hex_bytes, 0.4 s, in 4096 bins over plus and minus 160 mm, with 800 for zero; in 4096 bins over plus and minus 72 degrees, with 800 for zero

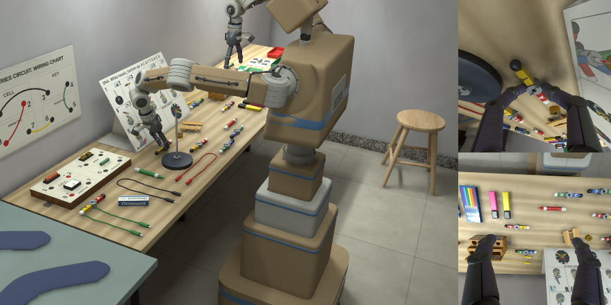R 41 665 1959, 0 100 0, -43 0 -90, 126, tips 0 -74 146, 0 74 147. L -227 890 1642, 29 93 23, -63 0 77, 22, tips 0 19 146, 0 -20 147. Base. Camera 910, 2 49 87, 100 -3 0

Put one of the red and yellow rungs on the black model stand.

800800800800800800000800800800800800800800800800800800800F7D80071779880093F756800800800
